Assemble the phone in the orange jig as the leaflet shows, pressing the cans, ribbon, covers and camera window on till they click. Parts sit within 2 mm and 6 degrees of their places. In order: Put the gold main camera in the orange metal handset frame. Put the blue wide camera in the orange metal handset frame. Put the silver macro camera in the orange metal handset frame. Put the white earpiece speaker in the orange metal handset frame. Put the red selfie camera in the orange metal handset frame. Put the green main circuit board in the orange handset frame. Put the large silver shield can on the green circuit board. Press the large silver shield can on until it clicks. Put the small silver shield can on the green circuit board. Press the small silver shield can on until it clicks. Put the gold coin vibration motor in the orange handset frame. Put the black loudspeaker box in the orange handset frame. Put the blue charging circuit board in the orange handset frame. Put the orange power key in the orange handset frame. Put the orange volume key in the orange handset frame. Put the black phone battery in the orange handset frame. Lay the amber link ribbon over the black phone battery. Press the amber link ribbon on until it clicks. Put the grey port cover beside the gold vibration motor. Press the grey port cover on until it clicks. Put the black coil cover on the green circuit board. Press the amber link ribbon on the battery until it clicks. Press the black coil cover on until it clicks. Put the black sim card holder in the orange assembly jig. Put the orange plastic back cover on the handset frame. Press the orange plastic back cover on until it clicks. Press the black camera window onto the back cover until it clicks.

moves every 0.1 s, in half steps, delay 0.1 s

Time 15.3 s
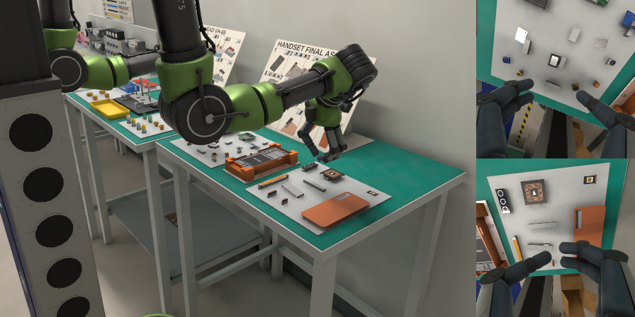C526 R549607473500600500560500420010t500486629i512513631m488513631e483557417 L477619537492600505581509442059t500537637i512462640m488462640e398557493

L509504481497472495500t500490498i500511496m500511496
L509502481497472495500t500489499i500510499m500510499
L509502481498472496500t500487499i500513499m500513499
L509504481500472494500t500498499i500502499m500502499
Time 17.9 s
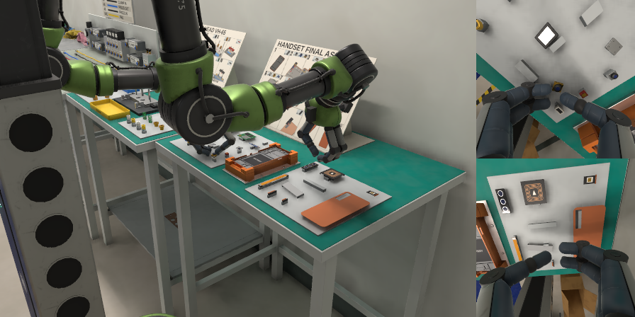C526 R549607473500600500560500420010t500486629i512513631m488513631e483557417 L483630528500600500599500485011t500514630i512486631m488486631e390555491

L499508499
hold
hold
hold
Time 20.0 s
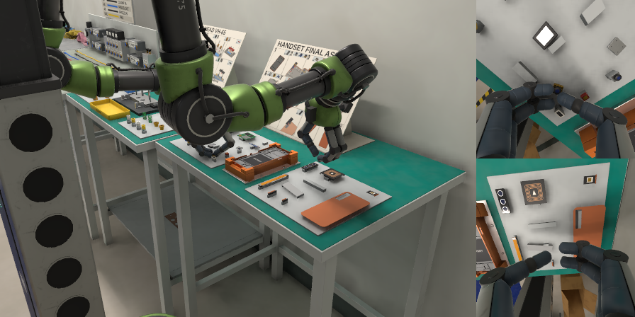C526 R549607473500600500560500420010t500486629i512513631m488513631e483557417 L483631528500600500599500484003t500511629i512489631m488493631e391555491

hold
hold
hold
L499496499
L501492499
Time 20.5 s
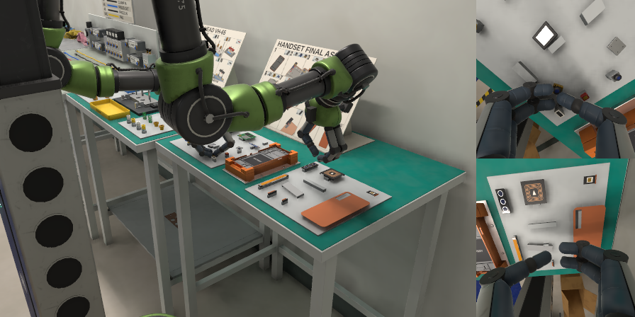C526 R549607473500600500560500420010t500486629i512513631m488513631e483557417 L483631528500600500599500484002t500510629i512488631m488493630e391555491

L511484499500504500500
L527476497500510500500
L554462497500520500500
L578452494500530500500
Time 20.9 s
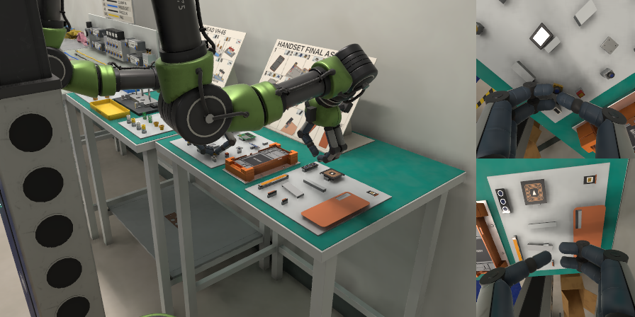C526 R548607473500600500560500420010t500486629i512513631m488513631e483557417 L484629528500600500598500482002t500510629i512488631m488493630e392556492

L599452494500538500500
L606462493500540500500
L610476494500542500500
L611486492500542500500
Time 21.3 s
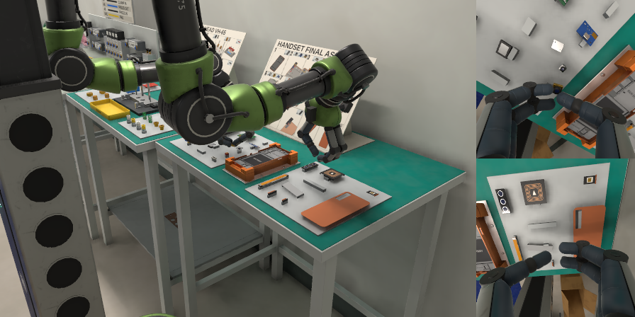C526 R549607473500600500560500420010t500486629i512513631m488513631e483557417 L499622527500600500593500463002t500510629i512488631m488493630e404557499

L609492493500542500500
R497500500 L602496492499538499500
L582500493499530499500
L558506495499522499500
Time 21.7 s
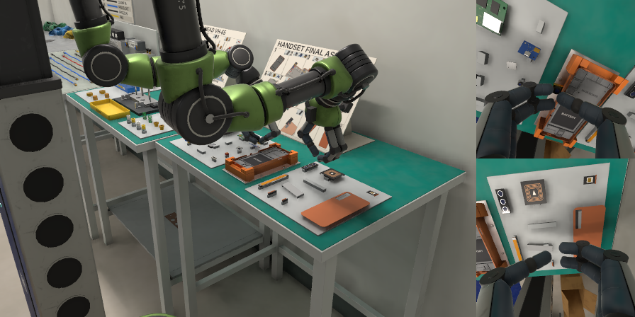C526 R549607473500600500560500420010t500486629i512513631m488513631e483557417 L516620526499600501583501444002t500510629i512488631m488493630e423556506

L531508498
L511508499
L503506500501502499500
hold
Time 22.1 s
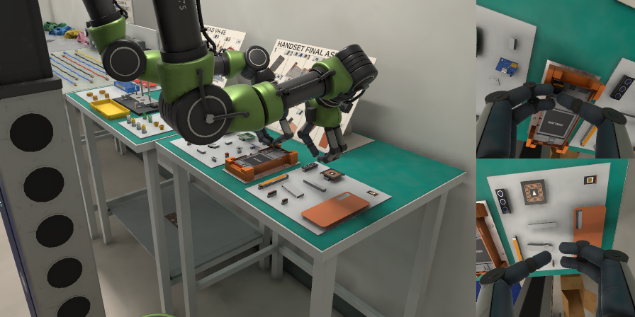C526 R549608473500600500560500420010t500486629i512513631m488513631e483557417 L525622526500600500576500435002t500510629i512488631m488493630e431555509

R499498499
hold
hold
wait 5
L497502497499502499500
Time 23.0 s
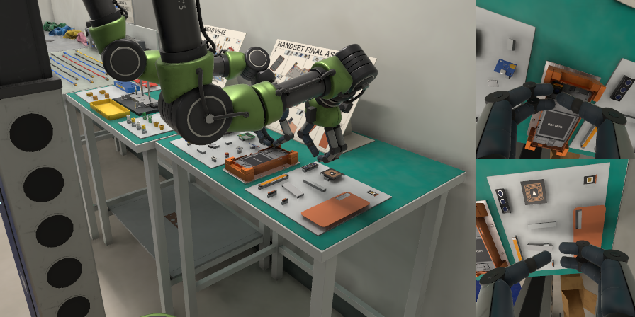C526 R549608473500600500560500420010t500486629i512513631m488513631e483557417 L526622526500600501575501434002t500510629i512488631m488493630e431555509

L497506497497504500500
hold
L497504500
hold
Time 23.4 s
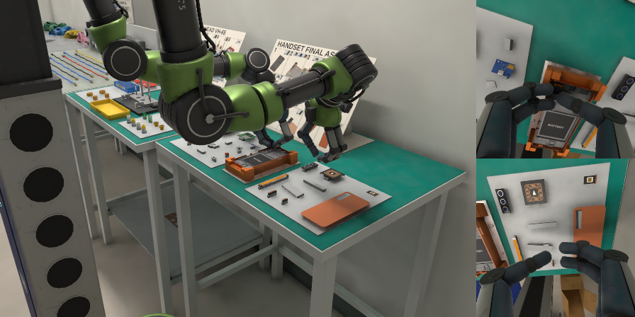C526 R549608473500600500560500420010t500486629i512513631m488513631e483557417 L525623525500600499574500433002t500510629i512488631m488493630e432555509

hold
hold
hold
hold
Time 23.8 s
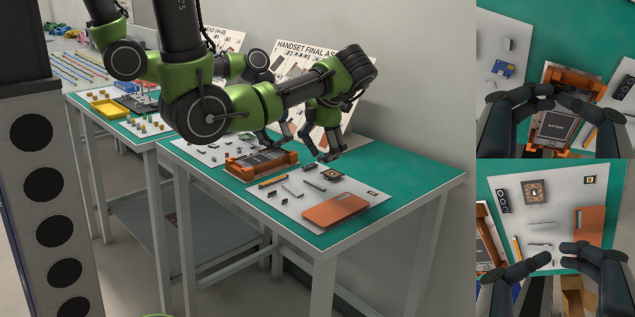C526 R549608473500600500560500420010t500486629i512513631m488513631e483557417 L525623525500600499574500433002t500510629i512488631m488493630e432555509

hold
hold
Lt500499500i500502499
L497500500t500500499i500500501
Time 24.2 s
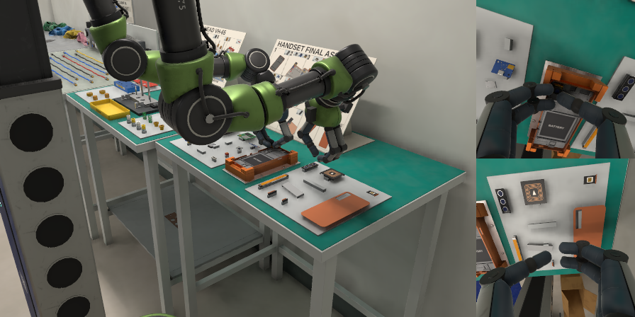C526 R549608473500600500560500420010t500486629i512513631m488513631e483557417 L525623525500600500574500433002t500510630i512489631m488493630e432555509

Lt500502500i500498500m500498500
Lt500503500i500497500m500497500
Lt500503500i500496500m500496500
hold
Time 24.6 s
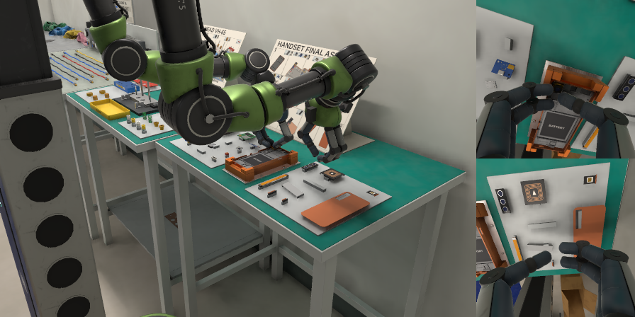C526 R549608473500600500560500420010t500486629i512513631m488513631e483557417 L525624525500600499574500433006t500512630i512488630m488491630e432555509

Li500497501
hold
Li500498501
Li500498501
Li500498501
Li500498501
Li500498501
hold
L496500499
L484496497
L468490493
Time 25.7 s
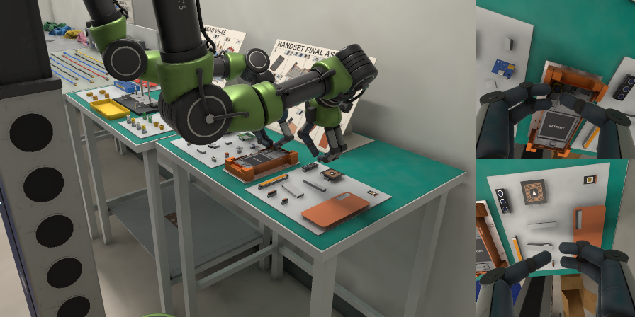C526 R549608473500600500560500420010t500486629i512513631m488513631e483557417 L525624525500600499574500433010t500514629i512485631m488489630e432555509

L443482489i500499501
L424478486i500502500m500499500
L426482487i500503499
L441488491
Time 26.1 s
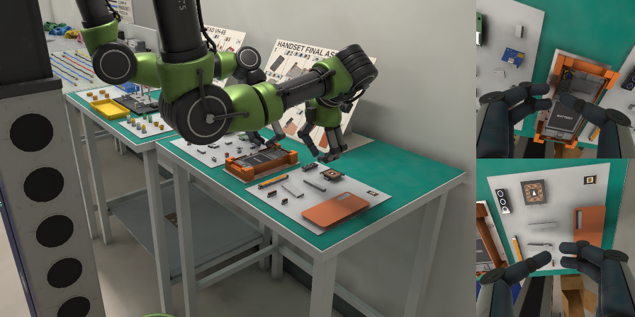C526 R549608473500600500560500420010t500486629i512513631m488513631e483557417 L518621524500600499574500433011t500514629i512484632m488489630e424556506

L466494493m500499500
Li500501500
hold
hold
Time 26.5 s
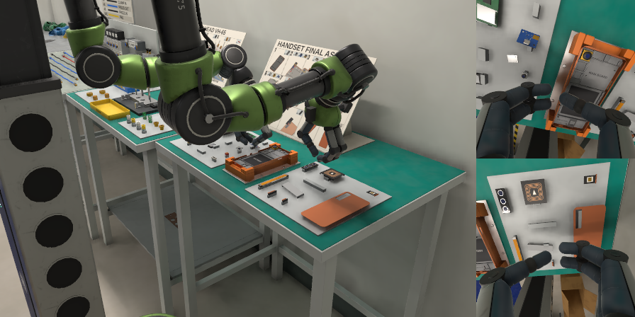C526 R548607473500600500560500420010t500486629i512513631m488513631e483557417 L510620523500600499574500433010t500514629i512486631m488487630e417557504

hold
hold
hold
hold
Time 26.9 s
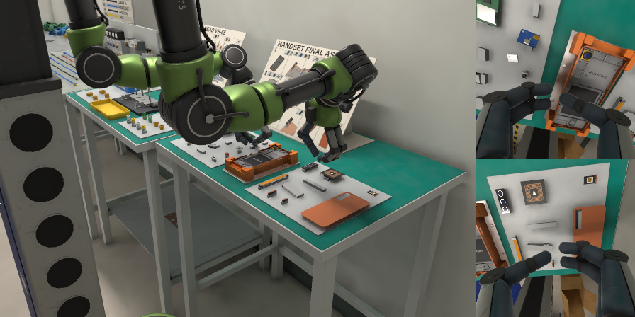C526 R549608473500600500560500420010t500486629i512513631m488513631e483557417 L510620523500600499574500433010t500514629i512487631m488487630e417557504

L499498499
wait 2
L486498506
L471500517500498500500
L444502539500494500500
L419504554501490499500
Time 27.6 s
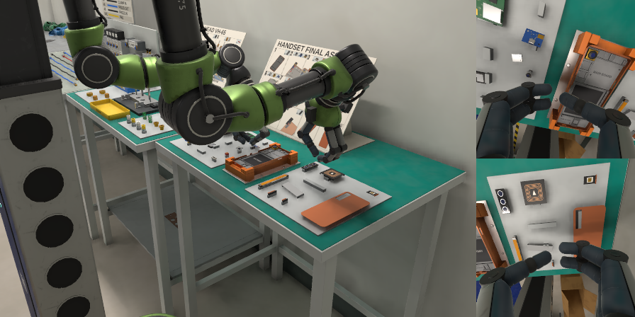C526 R549608473500600500560500420010t500486629i512513631m488513631e483557417 L509620524500600499574500433010t500514629i512487631m488487630e415557504

L402506565501488499500
L392506570501488501500
L389506573501486501500
L389506576501486501500
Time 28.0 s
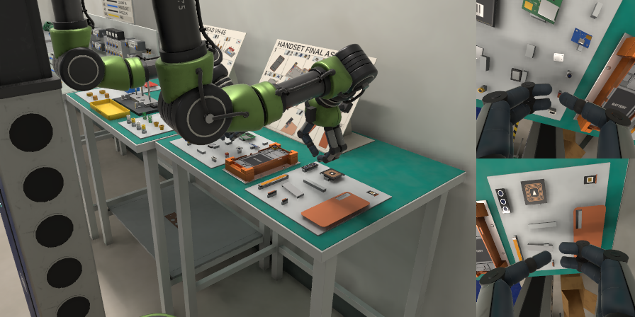C526 R548607473500600500560500420010t500486629i512513631m488513631e483557417 L492621535500600499579499439010t500514629i512487631m488487630e407558500

L389506576501486501500
L389508576501486501500
L389516573501488501500
L396526568501488501500
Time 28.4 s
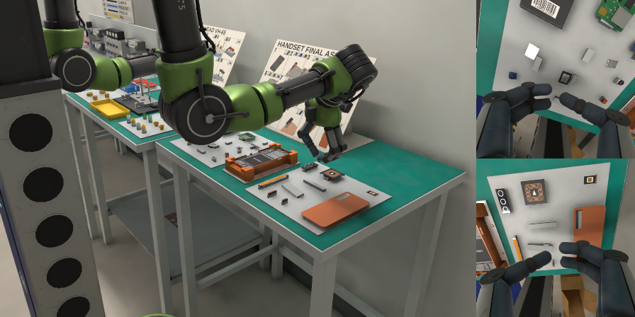C526 R549608473500600500560500420010t500486629i512513631m488513631e483557417 L473622548501600499584499445010t500514629i512487631m488487630e402557494

L417532554501490501500
L440530540
L466522523501496501500
hold
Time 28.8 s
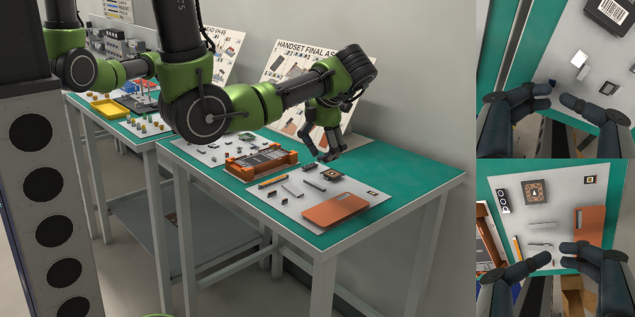C526 R548607473500600500560500420010t500486629i512513631m488513631e483557417 L460627557501600500586499450010t500514629i512487631m488487630e404557491

L493504502
hold
hold
hold
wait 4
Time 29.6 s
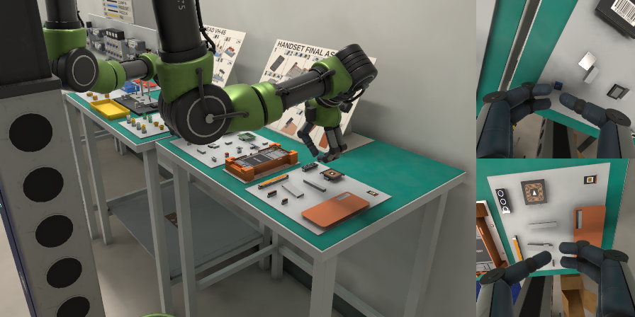C526 R548608473500600500560500420010t500486629i512513631m488513631e483557417 L459628558500600500587500450010t500514629i512487631m488487630e404557491

hold
L499504499500498500500
L501508499500496500500
L501512499500494500500
L501512499500494500500
L500510497
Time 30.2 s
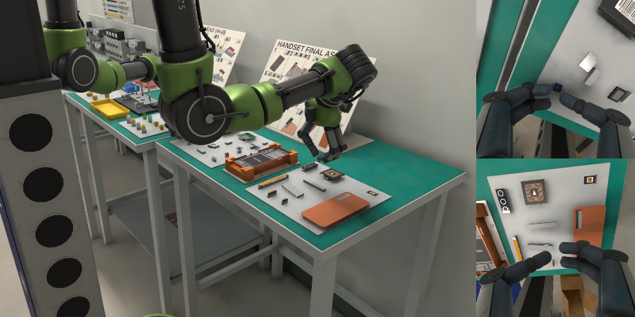C526 R548608473500600500560500420010t500486629i512513631m488513631e483557417 L459630558500600500588500452010t500514629i512487631m488487630e404557492

L499508499
hold
L499502499
hold
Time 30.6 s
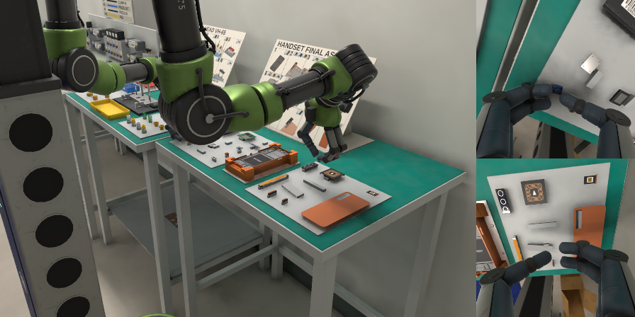C526 R548608473500600500560500420010t500486629i512513631m488513631e483557417 L459631558500600500589500453010t500514629i512487631m488487630e404557492

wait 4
Lt500495500i500505500m500504500
hold
Lt500495500i500505500m500504500
Lt500499500i500501499m500505500
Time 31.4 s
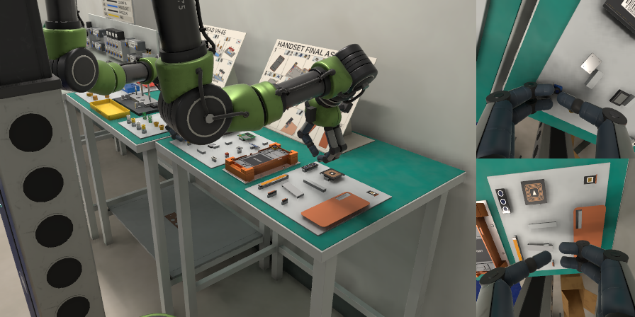C526 R548608473500600500560500420010t500486629i512513631m488513631e483557417 L459631558500600500589500453004t500511629i512490631m488490630e404557492

Lt500501500i500500499
Lt500499500i500501499m500502500
Lt500497499i500503499m500499500
hold
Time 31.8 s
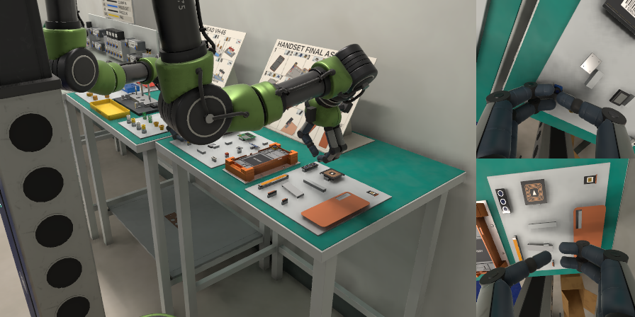C526 R548608473500600500560500420010t500486629i512513631m488513631e483557417 L459631558500600500589500453001t500510629i512490631m488494630e404557492

Lm500499500
hold
Li500504498
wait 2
L499496499
L501492499
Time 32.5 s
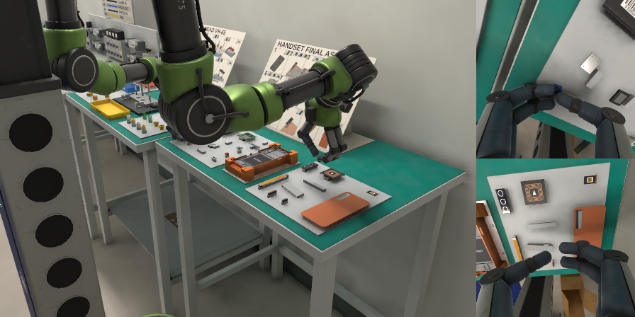C526 R549608473500600500560500420010t500486629i512513631m488513631e483557417 L459631558500600500589500453001t500509630i512489631m488493630e404557492

L512484492
L526478483500502500500
L553464467500506500500
L578454455500510500500
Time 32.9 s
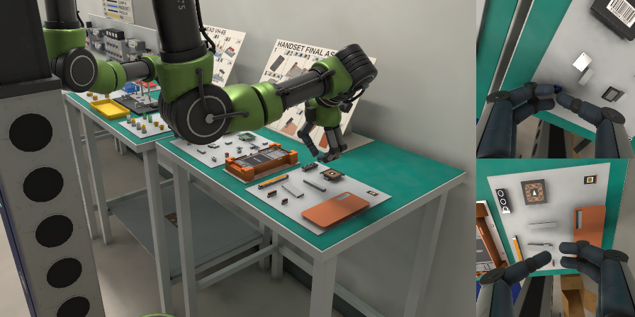C526 R548608473500600500560500420010t500486629i512513631m488513631e483557417 L462628556500600500588500453001t500509630i512489631m488493630e404557491

L599454443500512500500
L608464439500512500500
L613478437499512499500
L614488436499512499500
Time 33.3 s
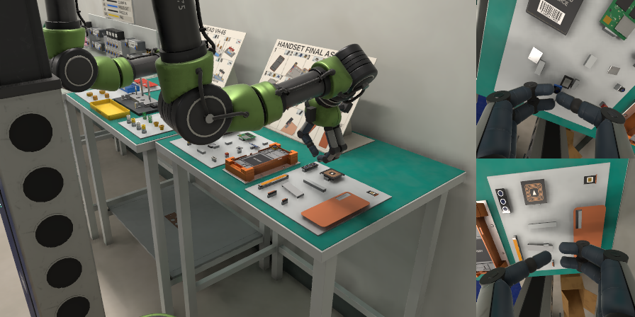C526 R548608473500600500560500420010t500486629i512513631m488513631e483557417 L478622547499600501585501447001t500509630i512489631m488493630e403557495

L614494436499512499500
L615498434500512497500
L615498434500512497500
L612498434500514497500
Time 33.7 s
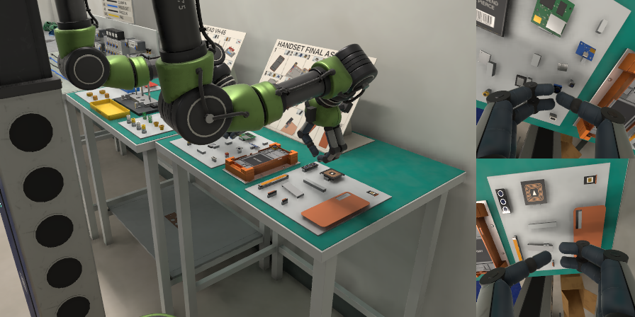C526 R549608473500600500560500420010t500486629i512513631m488513631e483557417 L498621537499600501581501441001t500509630i512489631m488493630e409558501

L610498437499512499500
L604498440499512499500
L585502453499510499500
L560506465
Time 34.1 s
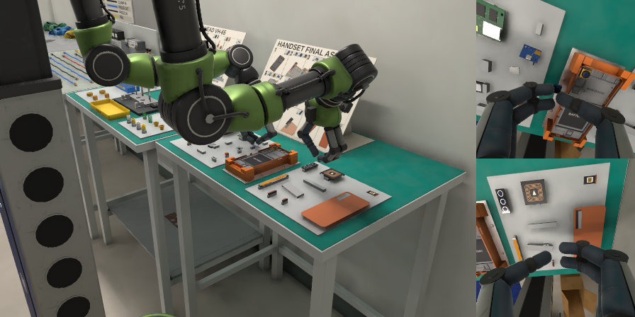C526 R549608473500600500560500420010t500486629i512513631m488513631e483557417 L516621526499600501576501436001t500509630i512489631m488493630e421557506

L531508480
L514508491
hold
hold
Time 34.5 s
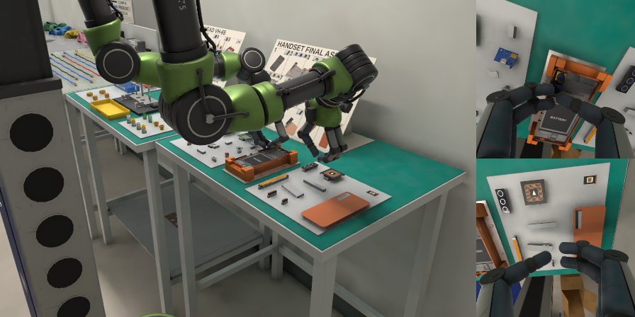C526 R549608473500600500560500420010t500486629i512513631m488513631e483557417 L522623523499600500575501434001t500509630i512489631m488493630e428556507

hold
hold
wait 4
L497504500500504500500
L496508499501506499500
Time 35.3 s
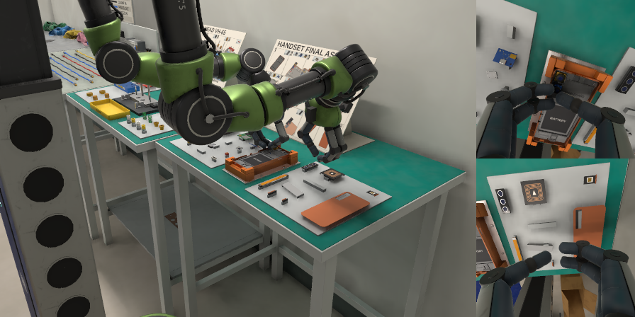C526 R549608473500600500560500420010t500486629i512513631m488513631e483557417 L522623523500600500575500434001t500509630i512489631m488493630e428556507

hold
L499504499
L499500499499502499500
hold
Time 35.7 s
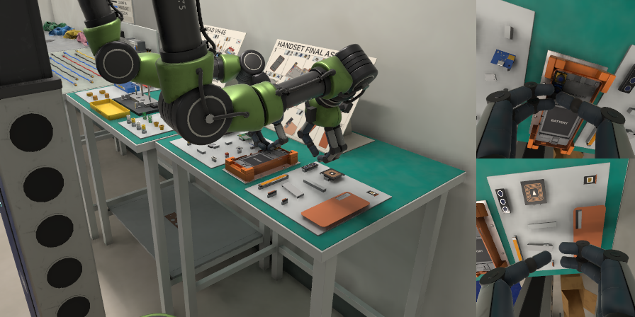C526 R549608473500600500560500420010t500486629i512513631m488513631e483557417 L522624523500600501574500432001t500509630i512489631m488493630e428556507

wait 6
L499500501
hold
hold
hold
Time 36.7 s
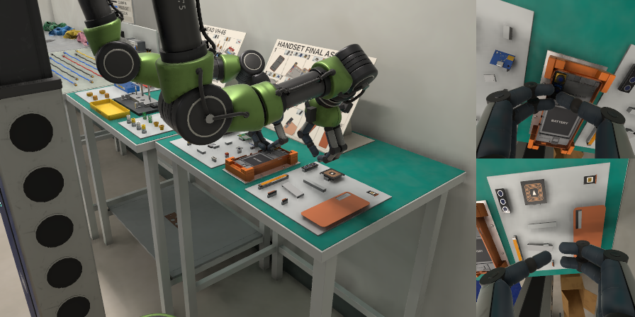C526 R549608473500600500560500420010t500486629i512513631m488513631e483557417 L522624523500600500573500432001t500509630i512489631m488493630e428556507

L499498499
hold
hold
L500498497
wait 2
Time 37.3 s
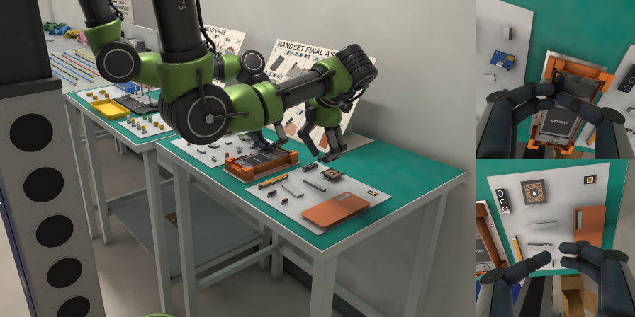C526 R549608473500600500560500420010t500486629i512513631m488513631e483557417 L522624523500600500573500432001t500509630i512489631m488493630e428556507

hold
L497498500
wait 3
L497500500
hold
hold
Lt500499499i500502499
Lt500501500i500501500
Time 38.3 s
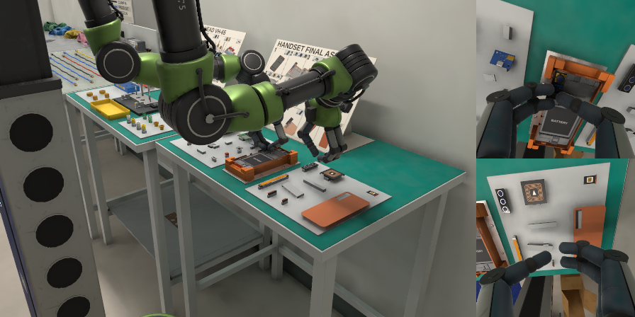C526 R549608473500600500560500420010t500486629i512513631m488513631e483557417 L522624523500600500573500432001t500509630i512489631m488493630e428556507

Lt500502500i500498500m500498500
Lt500503500i500497500m500497500
Lt500504500i500496500m500496500
Li500499500
